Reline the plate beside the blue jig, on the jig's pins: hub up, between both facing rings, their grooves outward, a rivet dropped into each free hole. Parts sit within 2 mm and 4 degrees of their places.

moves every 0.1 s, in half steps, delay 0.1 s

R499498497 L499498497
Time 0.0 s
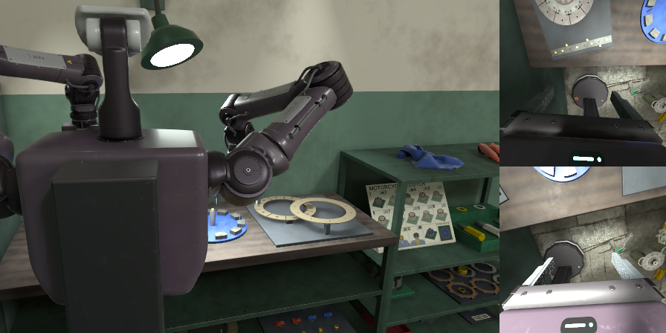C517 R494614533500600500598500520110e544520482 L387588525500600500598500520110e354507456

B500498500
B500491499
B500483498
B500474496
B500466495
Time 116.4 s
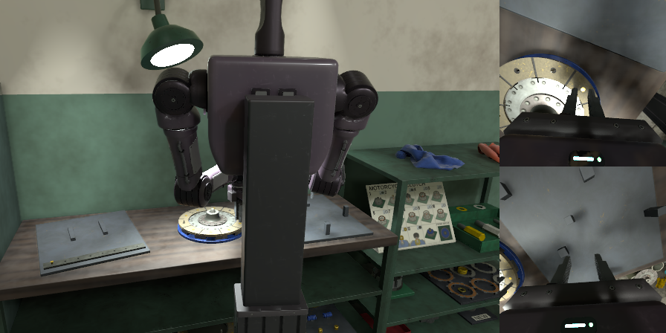C517 R558644626500600500600500496045e560596542 L492659604500600500554500416019e461600519

L431472463
L412484452500498500500
L402494449
L402500449
L402502449499498502500
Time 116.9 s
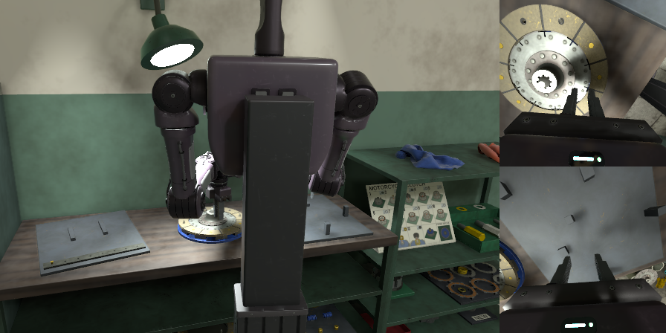C517 R558644626500600500600500496045e560596542 L472654594501600500554500416019e459603507

L402502449
L402502449
L402502449500498500500
L405500448
L405500448
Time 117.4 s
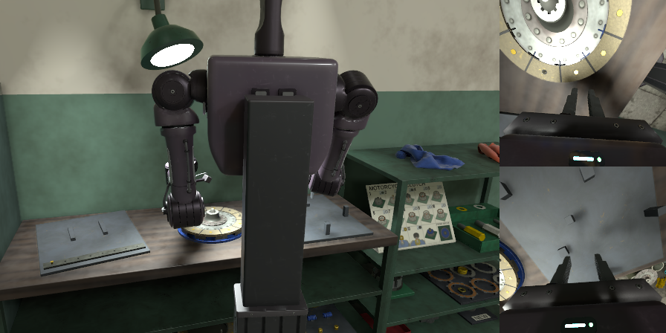C517 R558644626500600500600500496045e560596542 L445655580501600500556500417019e460603494

L402502449499498502500
L402502449
L404500450500498500500
L404500450
L402500449501498503500
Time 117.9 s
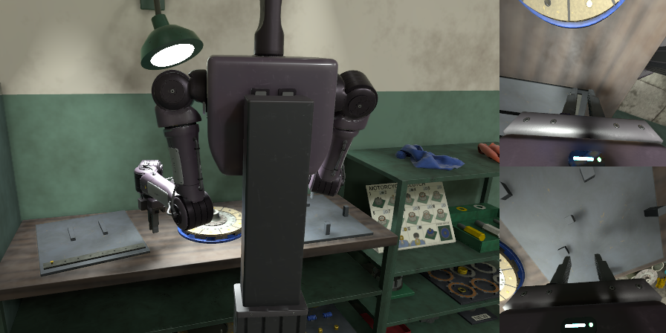C517 R558644626500600500600500496045e560596542 L418656567501600500557499418019e465602492

L402500449501498503500
L402500449500498500500
L404500450500498500500
L402500449499498502500
L402500449499498502500
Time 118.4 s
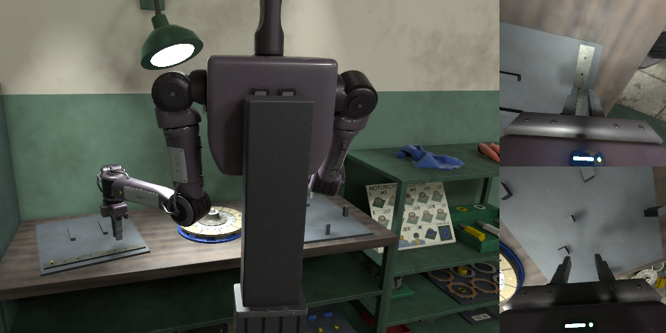C517 R558644626500600500600500496045e560596542 L391656553501600500558500419019e462603500

L402500449
L405500448499498502500
L407500449
L410500451500498500500
L419504456
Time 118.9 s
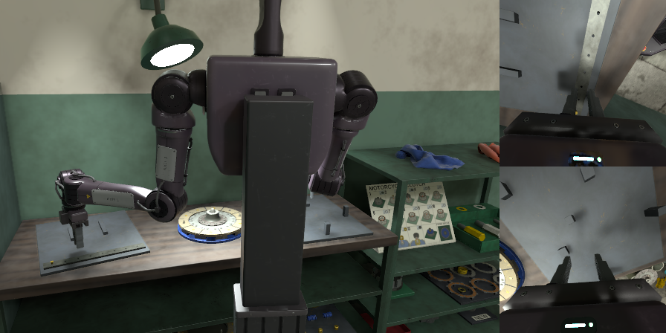C517 R558643626500600500600500496045e560596542 L364657539501600500559499419019e446603505

L430506462501498503500
L446512469
L462516477
L482518488
L496514495
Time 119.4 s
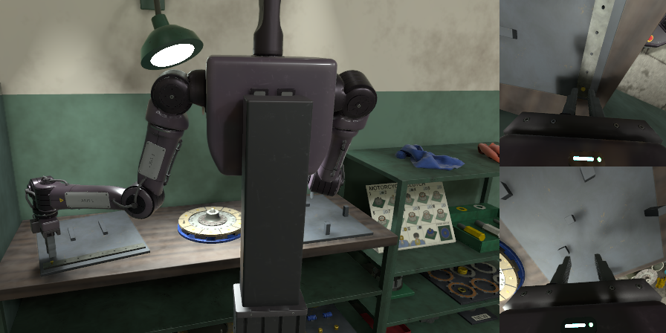C517 R557643626500600500600500496045e560596542 L348661531500600500560500420019e431600503

L502508496
hold
L503498499
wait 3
L504498500
hold
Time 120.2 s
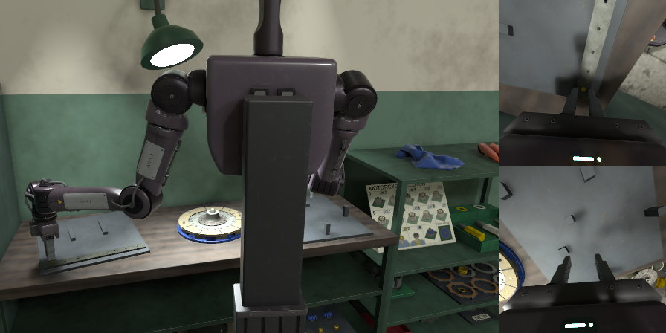C517 R558643626500600500600500496045e560596542 L348663531500600500560500420019e430599502

hold
hold
hold
hold
L503496499
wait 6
L504508497
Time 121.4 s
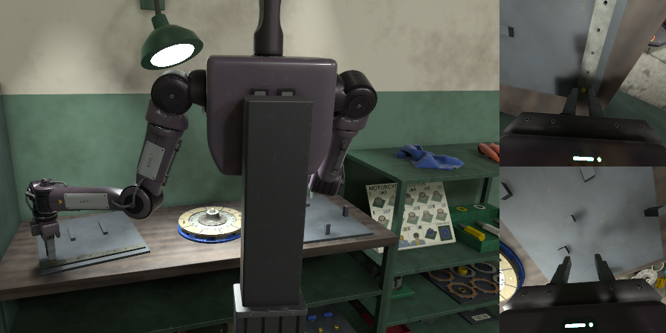C517 R558643626500600500600500496045e560596542 L349662531500600500560500420019e431599502

L504518497
L502520496
L502518496500500500500
L502510496
L501502498
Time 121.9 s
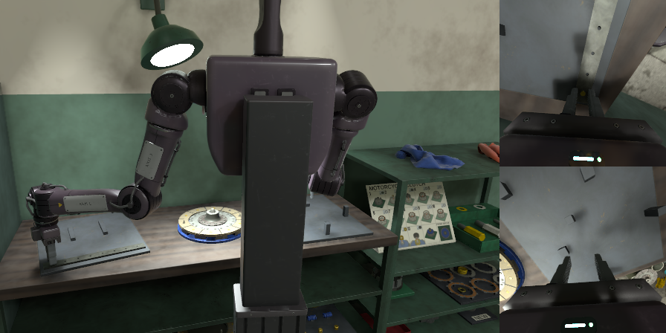C517 R558643626500600500600500496045e560596542 L349667531500600500560500420019e430599500

hold
L504498497500500500481
hold
hold
hold
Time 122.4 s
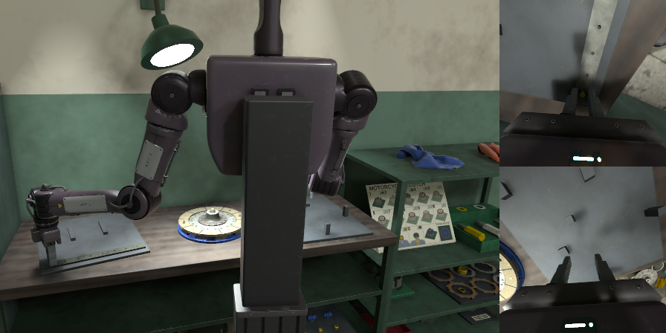C517 R558643626500600500600500496045e560596542 L349668531500600500560500420018e430599500

hold
hold
L501496498
L500484500
L502468501
L512454507
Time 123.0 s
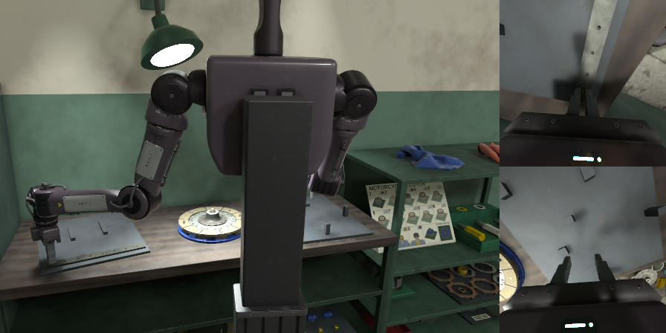C517 R558643626500600500600500496045e560596542 L349665531500600500560500420008e430599500

L525446516
L549454536
L572468553
L584482564500502500500
L587490566
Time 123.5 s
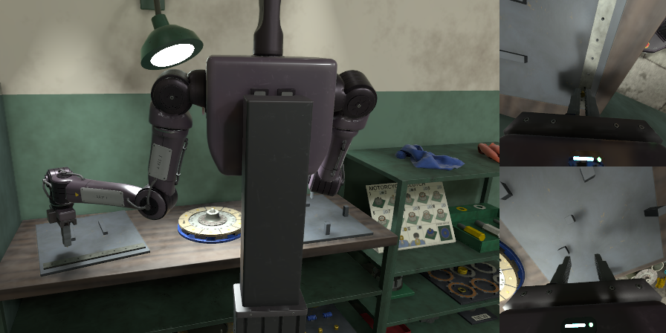C517 R558644626500600500600500496045e560596542 L361655541500600500560500420008e439601506

L589494567
L589496567501502498500
L589494567
L589494567500502500500
L589494567
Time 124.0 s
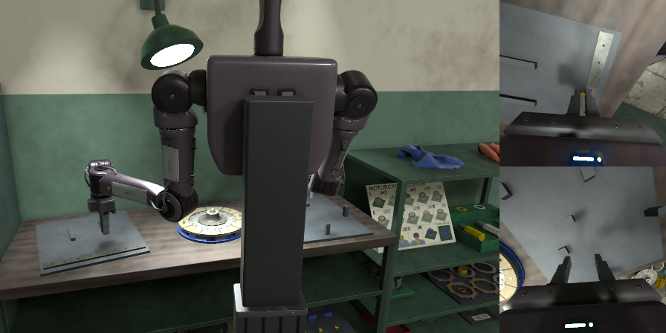C517 R558643626500600500600500496045e560596542 L385653560500600500559500419008e453603506

L589494567501502498500
L587494566
L587496566
L587494566500502500500
L587494566
